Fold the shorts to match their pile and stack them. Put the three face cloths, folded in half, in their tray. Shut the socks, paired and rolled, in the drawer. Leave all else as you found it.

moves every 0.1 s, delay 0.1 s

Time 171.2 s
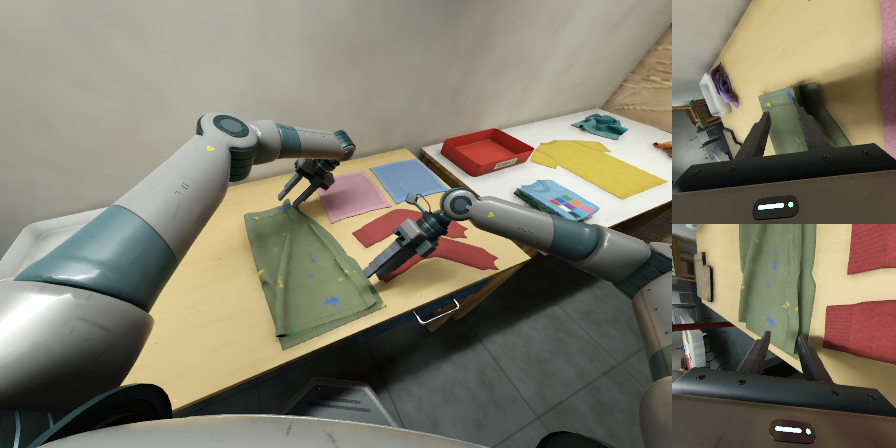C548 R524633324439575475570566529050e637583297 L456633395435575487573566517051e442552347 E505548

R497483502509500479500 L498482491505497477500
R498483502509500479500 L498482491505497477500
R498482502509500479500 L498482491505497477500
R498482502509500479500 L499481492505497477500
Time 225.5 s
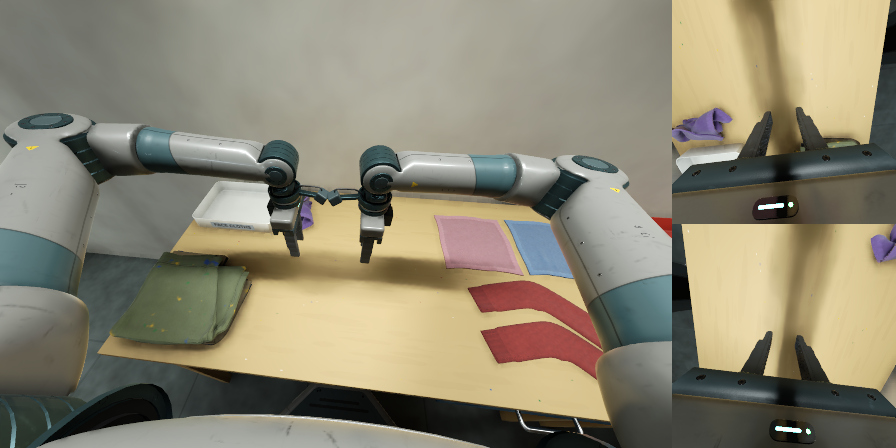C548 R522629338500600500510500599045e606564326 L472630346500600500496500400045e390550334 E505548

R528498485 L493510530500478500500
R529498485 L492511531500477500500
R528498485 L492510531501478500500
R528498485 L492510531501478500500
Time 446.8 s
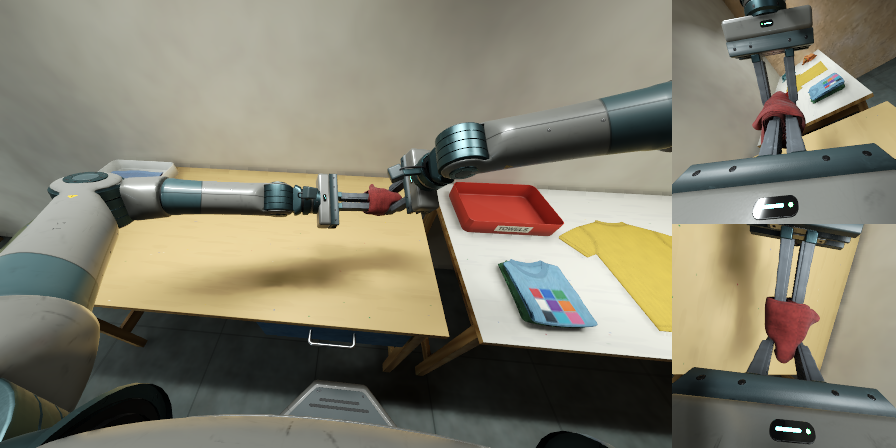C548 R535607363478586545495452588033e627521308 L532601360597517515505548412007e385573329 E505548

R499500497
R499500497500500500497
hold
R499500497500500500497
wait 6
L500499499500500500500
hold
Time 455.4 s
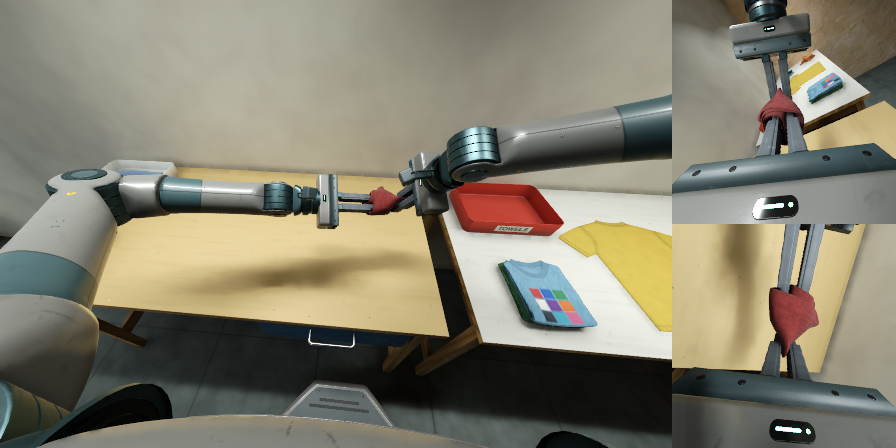C548 R540608363477586545494452588010e631523305 L532602359597518514504548412010e385572330 E505548

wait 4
R501500499
R503500499
R506500500
R507500500
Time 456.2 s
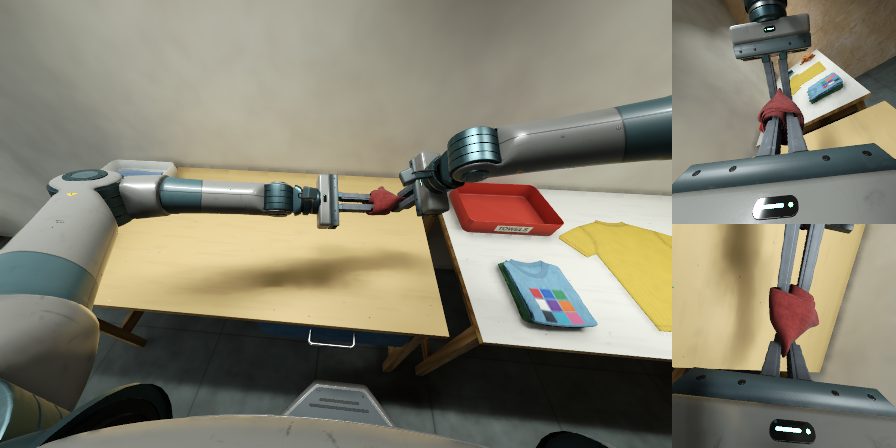C548 R541608363477586545494452588010e632524304 L532602359597518514504548412010e386572330 E505548

R508501500
R508501500
R509501501
R509500501
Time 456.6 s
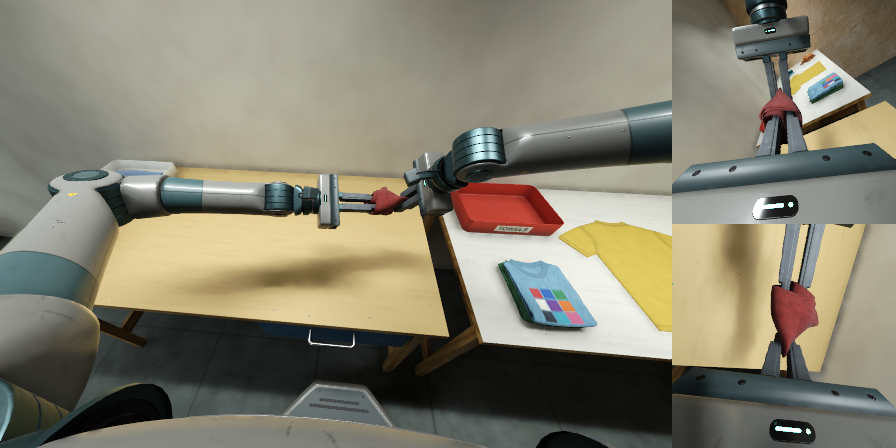C548 R543609364477586545494452588010e634524303 L532602359597518514504548412011e386573330 E505548

R507500501500501500500
hold
hold
R501499499
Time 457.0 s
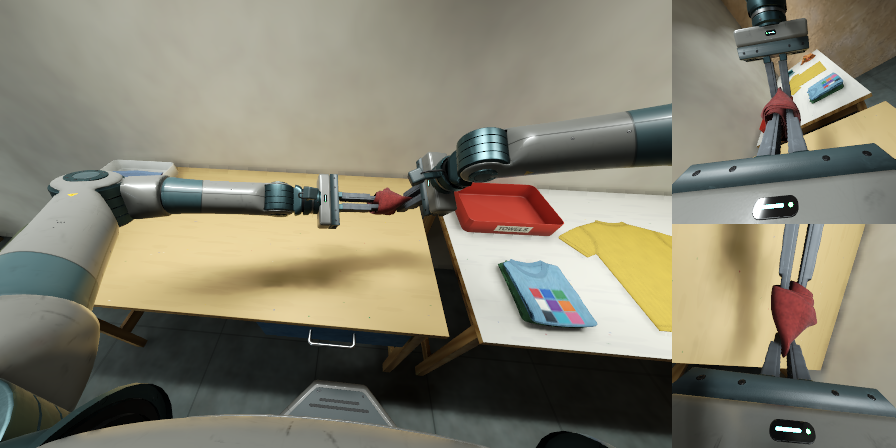C548 R545609364477586545495453588010e635525302 L532602359597518514504548412011e386573330 E505548

R501499499
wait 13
L498499499500500500504
hold
hold
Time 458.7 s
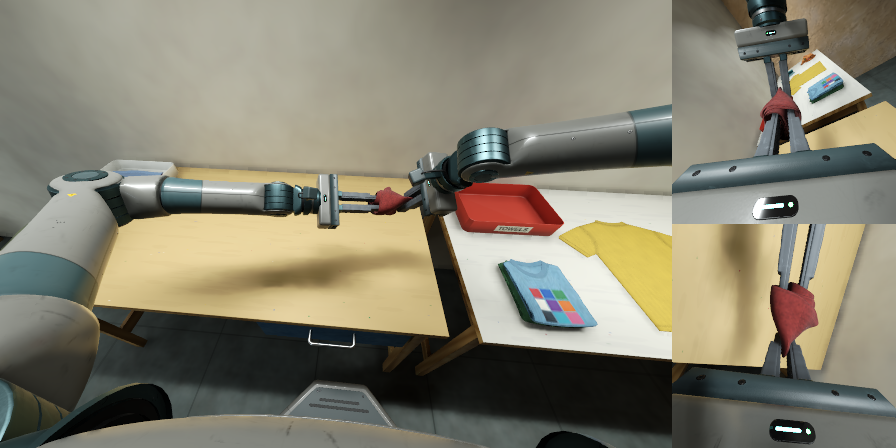C548 R545609364477586545495453588010e635525302 L532602359597518514504548412014e385572329 E505548

hold
L500499498
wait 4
R501499499
R504500500e500498499
R506500500
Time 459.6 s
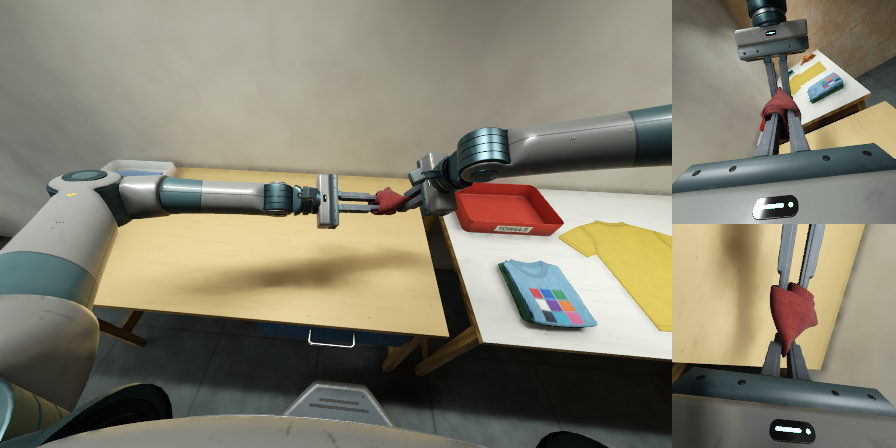C548 R546609364477586545495452588010e635525301 L532602359597518514504548412015e385572329 E505548

R507500500
R507500500
R507500500
R507500500
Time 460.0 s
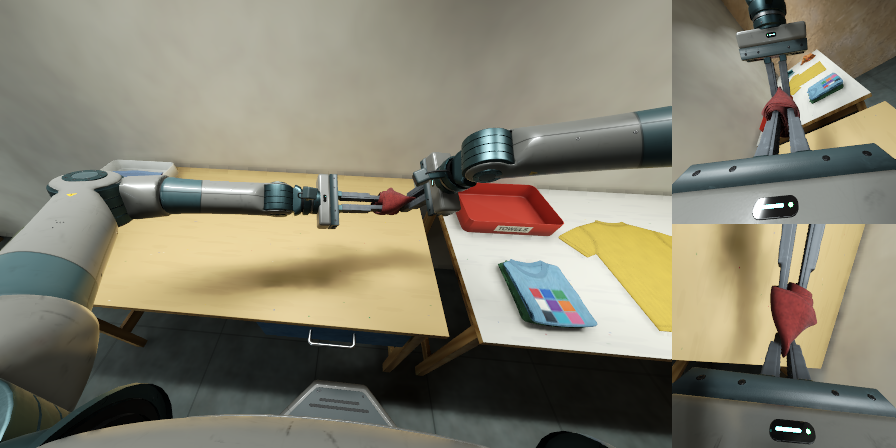C548 R548609365477586545495452588010e636525300 L532602359597518514504548412015e385572329 E505548

R507500500500501500500
R506500500
R506500500
R506500500
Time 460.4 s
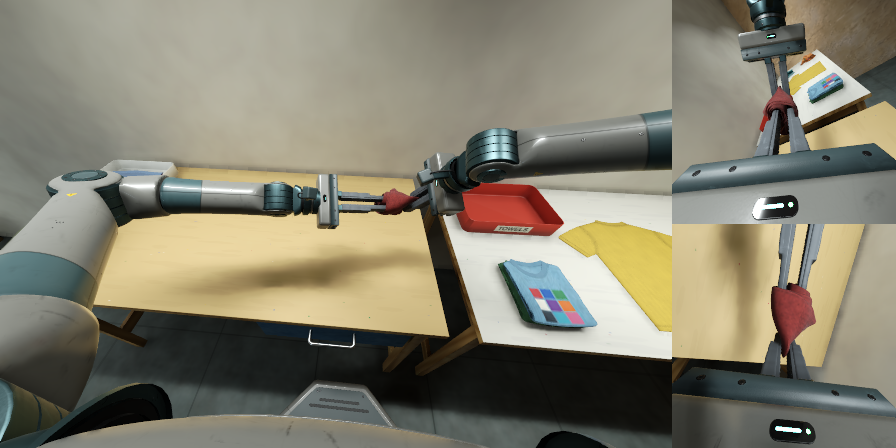C548 R550610365478586545495453588010e638525299 L532602359597518514504548412015e385572329 E505548

R507500500
R507500500
R507500500
R506500500
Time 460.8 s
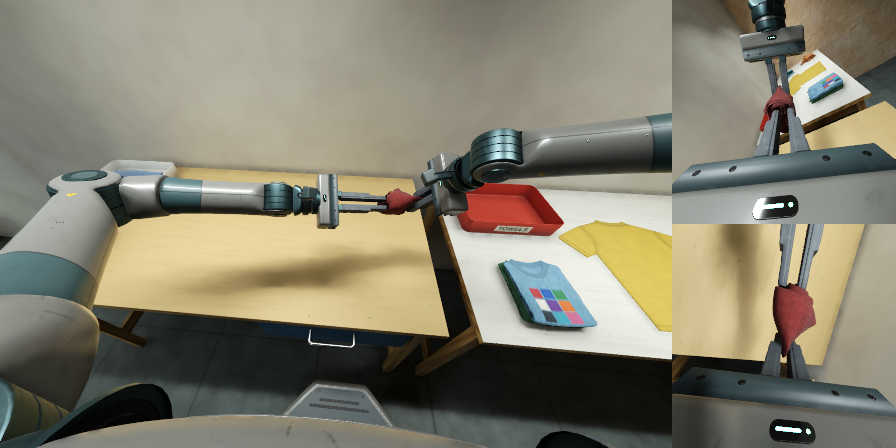C548 R552610365478586545495453588010e639526297 L532602359597518514504548412015e385572329 E505548

R506500500
R506500500
R507500500
R507500500
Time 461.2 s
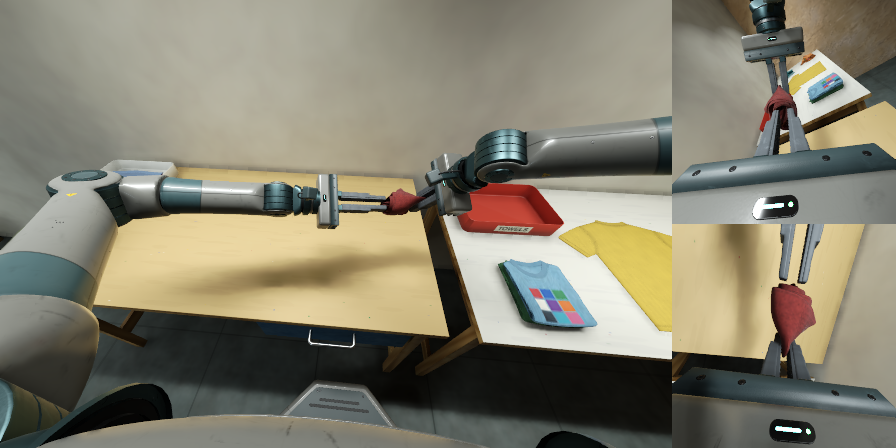C548 R555610366478586545495452588010e641527296 L532602359597518514504548412015e385572329 E505548

R507500500
R506500500
R506500500
R506501499
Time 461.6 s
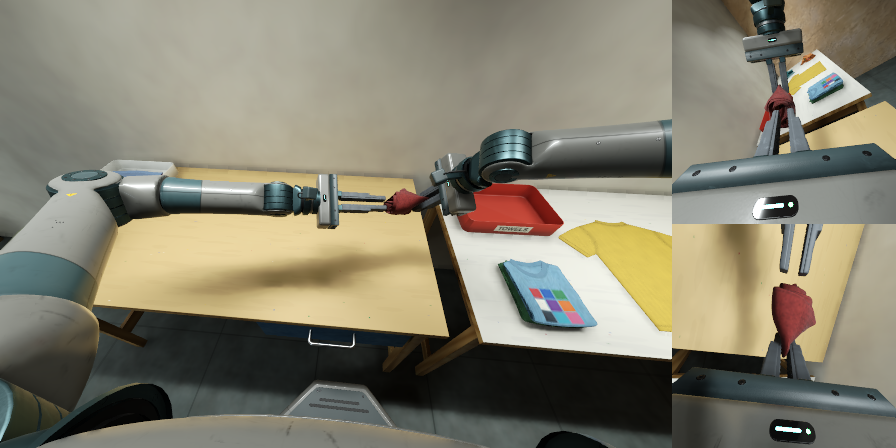C548 R557611366478586545495453588010e642527294 L532602359597518514504548412015e385572329 E505548

R506501499
R505500499
hold
hold
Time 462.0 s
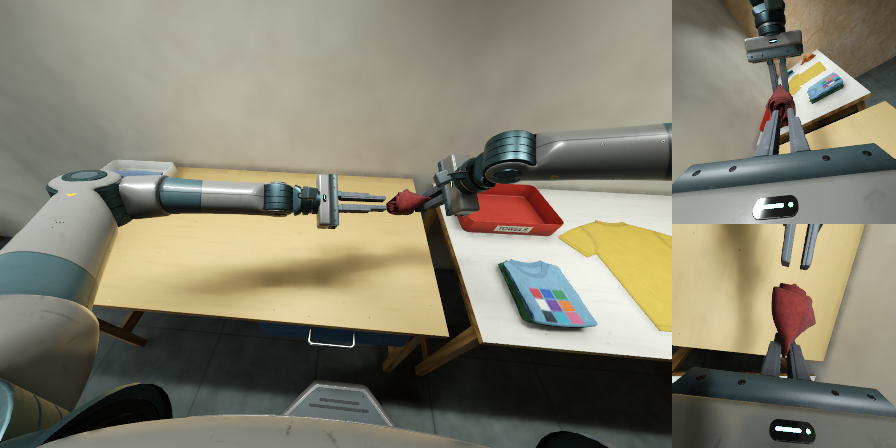C548 R559611366478586545495453588010e643528293 L532602359597518514504548412015e385572329 E505548

hold
hold
hold
hold
R499499499
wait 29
B498500500
B492500500
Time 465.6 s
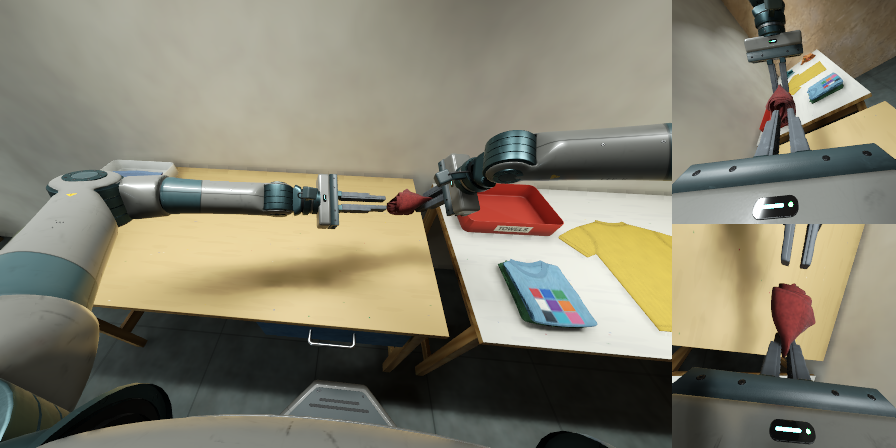C548 R559611366478586545495453588010e643528293 L532602359597518514504547412015e385572329 E505548

B483500500
R499497496501501500500 B472500501
B463499501
B455499501
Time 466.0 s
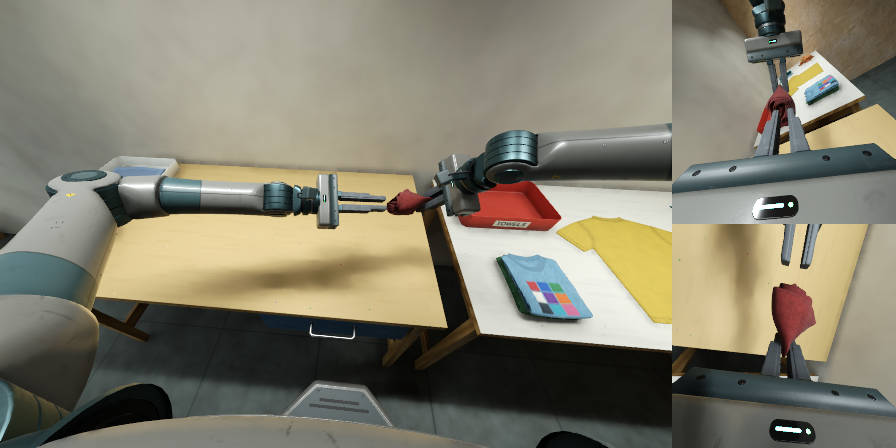C549 R559611365478586546495452588010e643528292 L532602358597518514504547412015e385572328 E505548

B448499500
R500500500500500500500 B441499501
B437499501
B434500501
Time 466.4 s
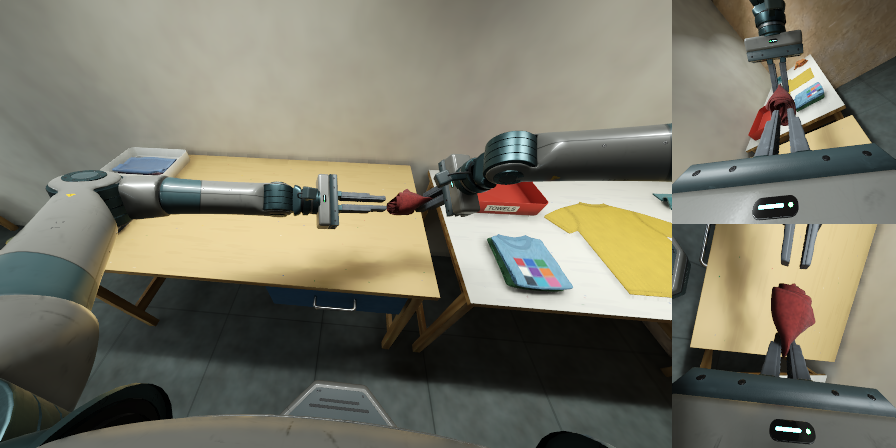C549 R559611366478586546495452588010e643528293 L532602359597518514504547412015e385572329 E505548

B432500501
B430499501
B431499501
B434499501
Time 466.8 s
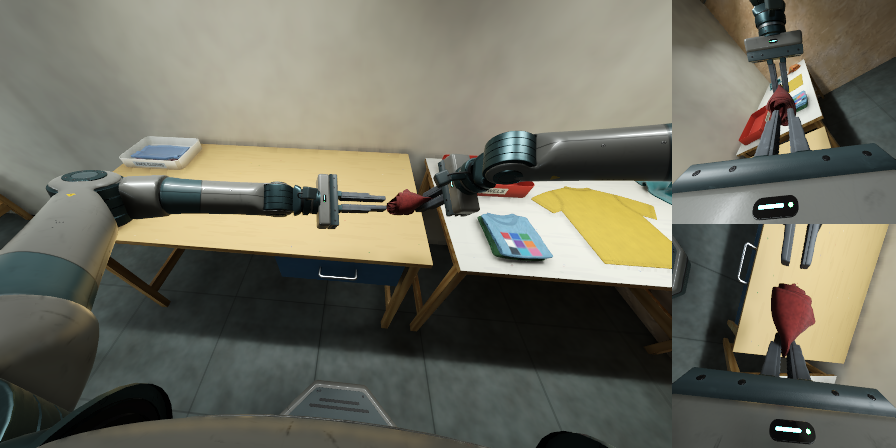C548 R559611366478586546495452588010e643528293 L532602359597518514504548412015e385572330 E505548

B438499501
B443499501
B449499501
B456499501
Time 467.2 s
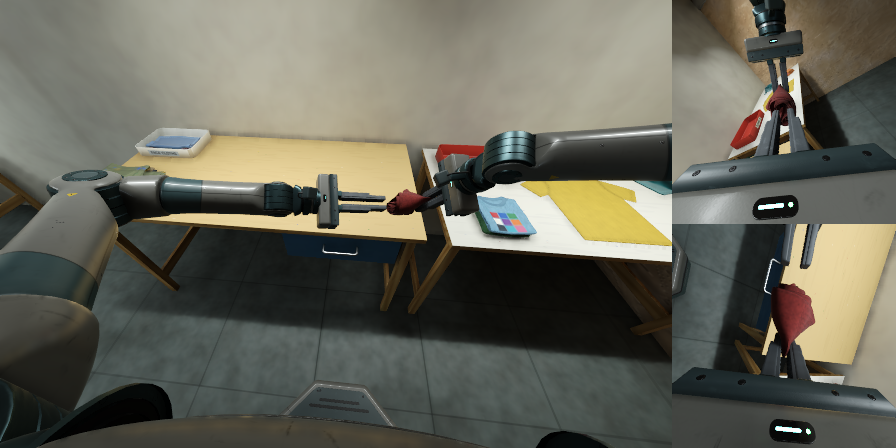C548 R559611367478586546495452588010e643528294 L532602359597518514504548412015e385572330 E505548

B464499501
B473500500
B483500500
B493500500
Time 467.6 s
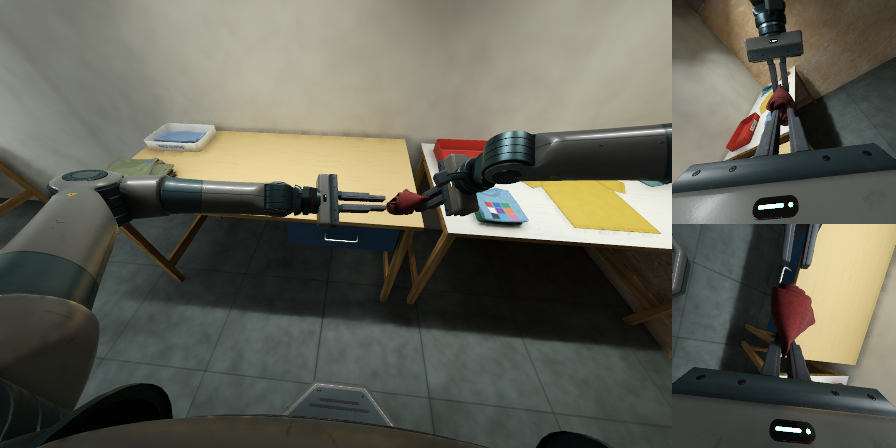C548 R559611367478586546495452587010e643528295 L532601360597518514504548412015e385573331 E505548

hold
hold
hold
hold
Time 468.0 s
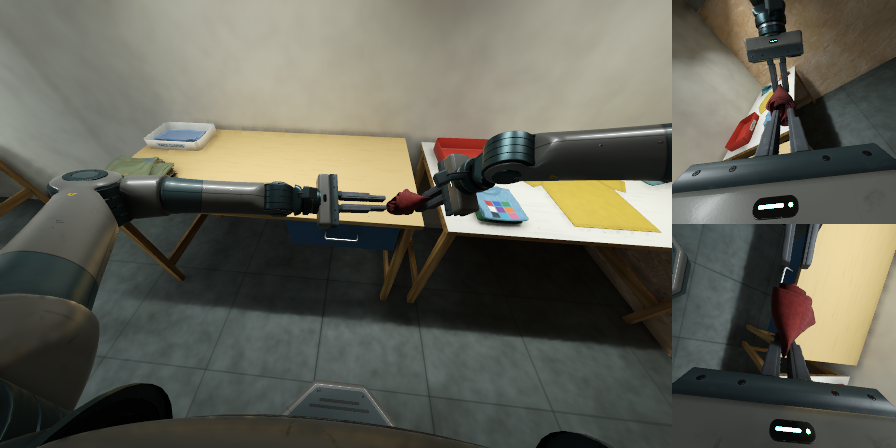C549 R559612366478586546495452588010e643528293 L532602359597518514504547412015e385572329 E505548

hold
hold
hold
hold
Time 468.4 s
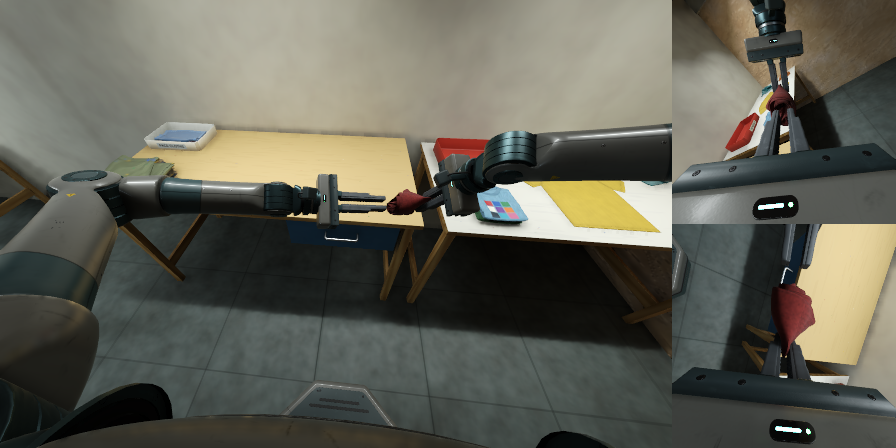C548 R559611366478586546495452588010e643528293 L532602359597518514504548412015e385572330 E505548

hold
hold
hold
hold
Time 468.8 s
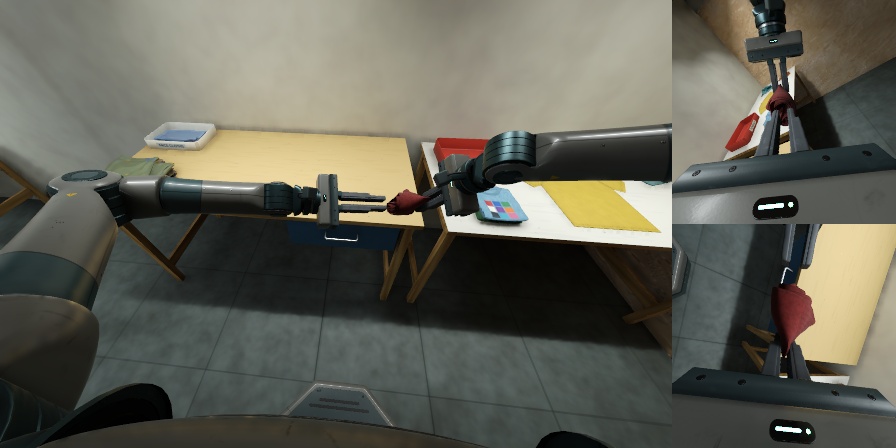C548 R559611366478586546495452588010e643528293 L532602359597518514504548412015e385572330 E505548

L499500499
R500504499e499505502 L500504499e501503501
R499511499e499512502 L500511499e501510501
R499520499e499521502 L500519499e502518501
R499527499e499527503 L500527499e502525501
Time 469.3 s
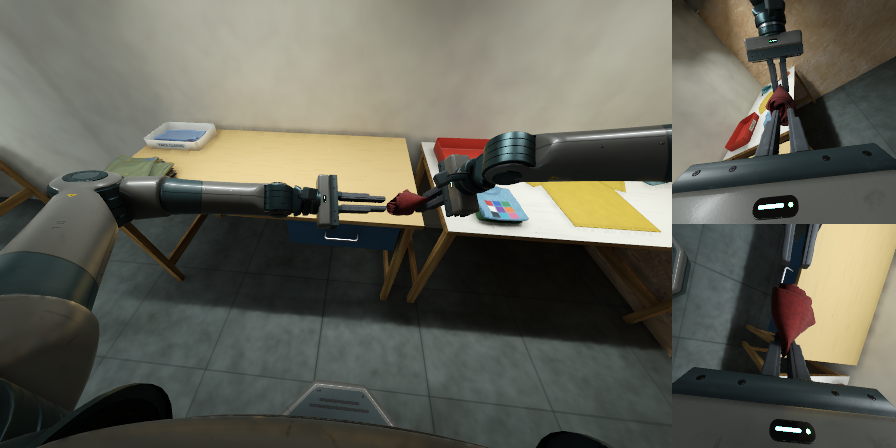C548 R559612366478586546495452588010e643529294 L532602359597518514504548412015e385574330 E505548

R500529499e499529503 L499529499e502527500
R500526499e499526502 L499526499e501525501
R500525499e499527501 L499525499e501525501
R500526499e499528501 L500527499e501527501
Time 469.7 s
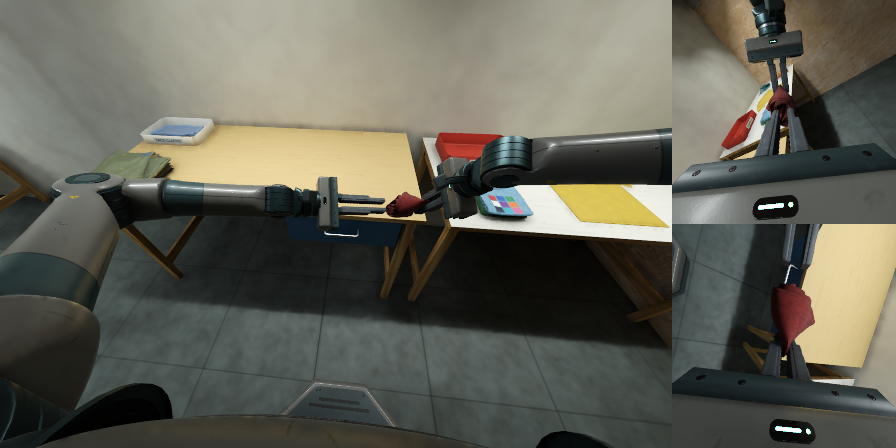C548 R559613366478586546495452588010e643530294 L532604359597518514504548412015e385575329 E505548

R499526499e499529502 L500527498e502527501
R499525499e499527502 L500525499e502525501
R499523499e499525501 L500523499e501523501
R500523499e499525501 L500524499e501524501
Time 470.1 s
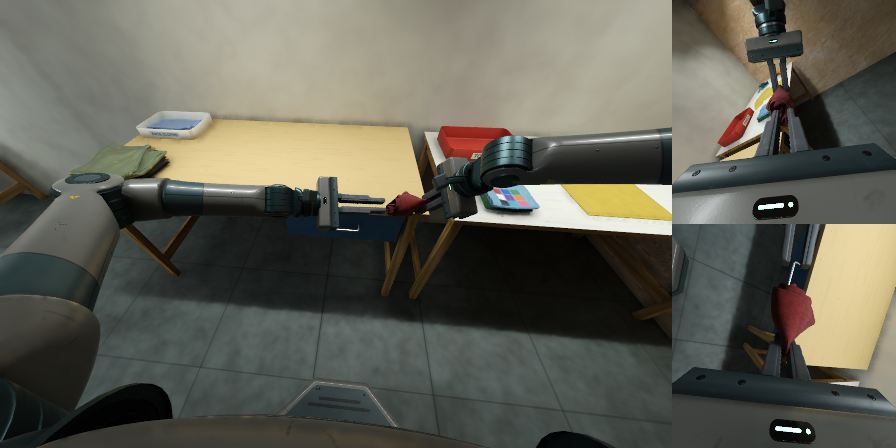C548 R559613366478586546495452588010e643530294 L532604359597518514504547412015e385575329 E505548

R500523499e499525501 L499524499e501524501
R500521499e499525500 L499521499e501522501
R500516499e499520500 L499516499e500517502
hold
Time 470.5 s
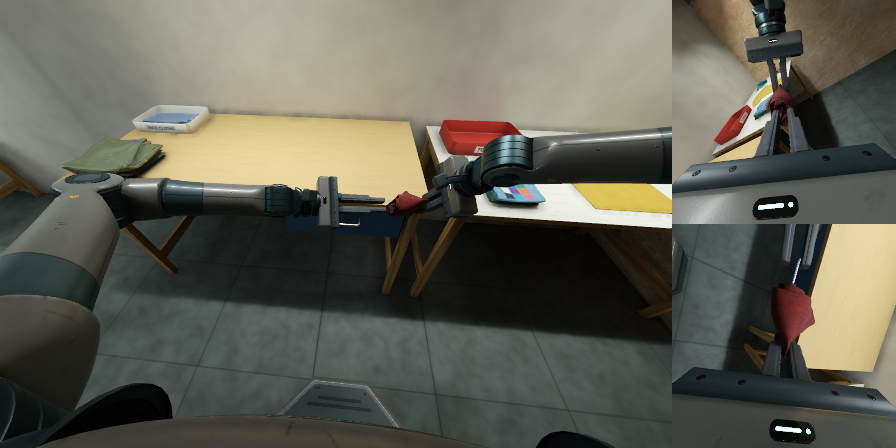C548 R559612366478586546495452588010e643529293 L532603359597518514504547412015e385574329 E505548

hold
hold
hold
R499500499
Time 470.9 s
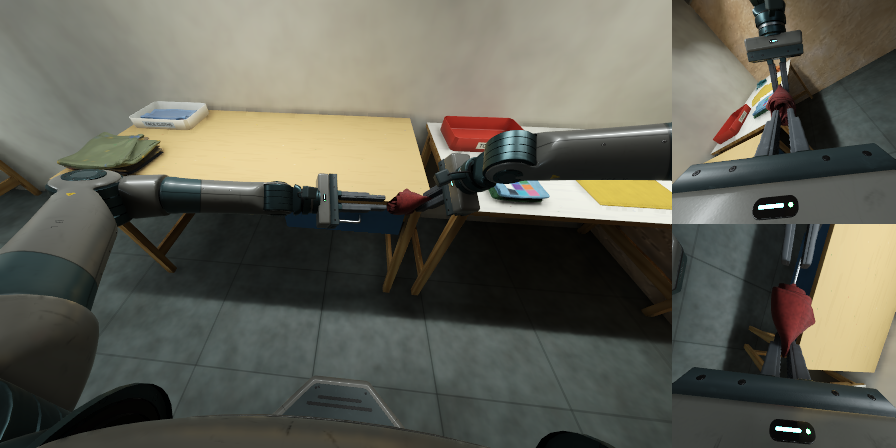C548 R559611366478586546495452588010e643528293 L532602359597518514504548412015e385572330 E505548

L500500499
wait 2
R508499498493500497500
R516499497487499493500
R521498496482499491500
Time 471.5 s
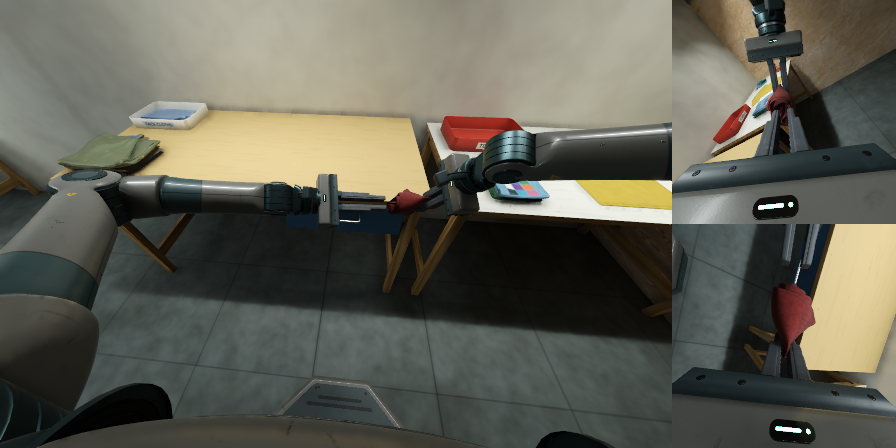C548 R560611366479588543494455589010e642526294 L532602359597518514504548412015e385572330 E505548

R523498495480498490500
R523497494479498489500
R524496494479498489500
R523496494479498489500
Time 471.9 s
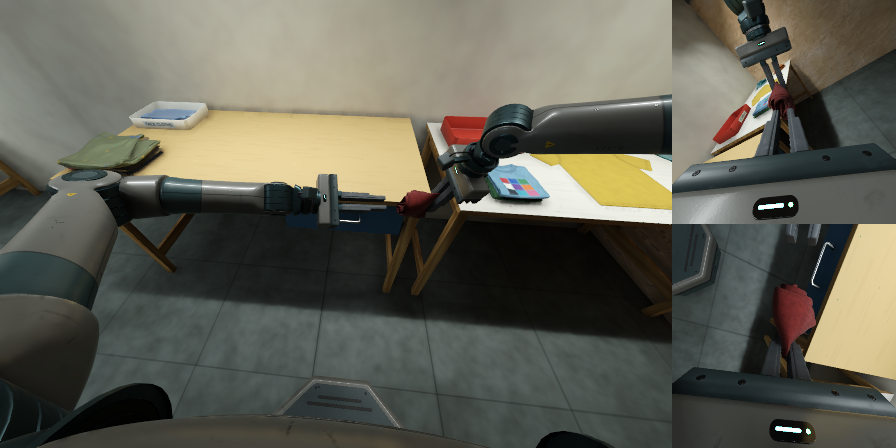C548 R568611365489597522488477597010e637521298 L532602359597518514504548412015e385572330 E505548

R522495494480499490500
R515496495485499493500
R508497497
hold
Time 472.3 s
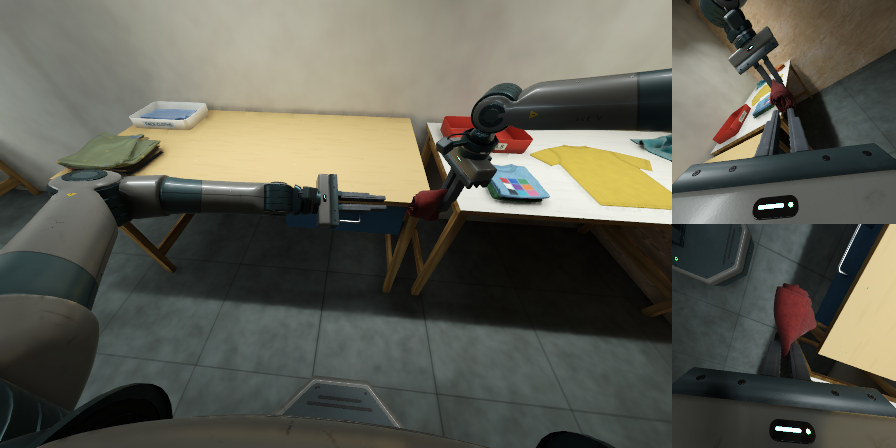C548 R574610364499600502486498599010e632520303 L532602359597518514504547412015e385572329 E505548

R501499498499500499500
hold
hold
hold
hold
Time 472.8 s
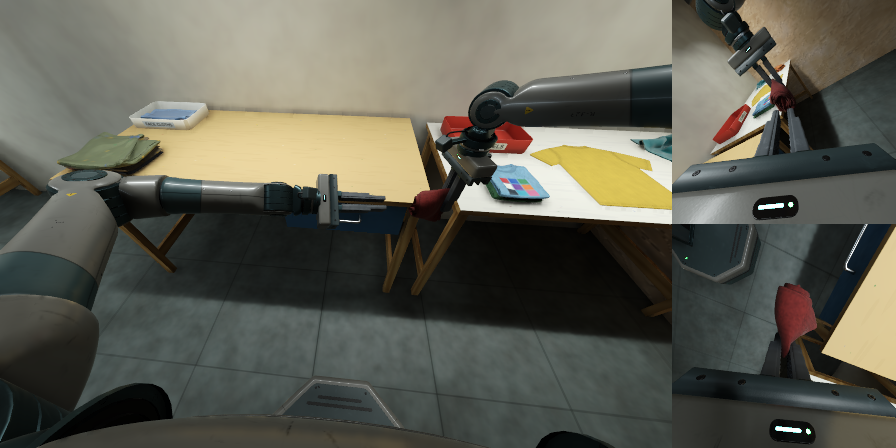C548 R575610363500600500485500599010e631519303 L532602359597518514504547412015e385572330 E505548

L500499498499500499500
L501498497495500499500
L501498496491499497500
L502497495486499496500
L503497493481499494500
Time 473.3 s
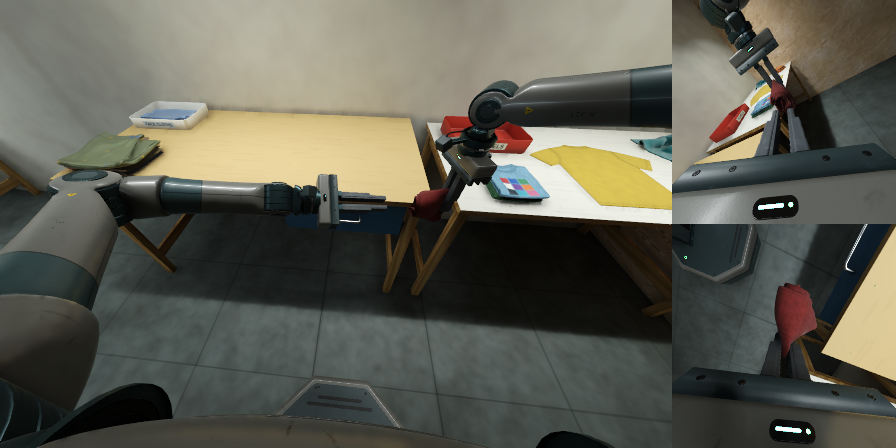C548 R575610364500600500485500599010e631519303 L532601358598517513506540408015e385573329 E505548

L503495492477499493500
L504494491472498492500
L504493492467498490500
L504491492462498489500
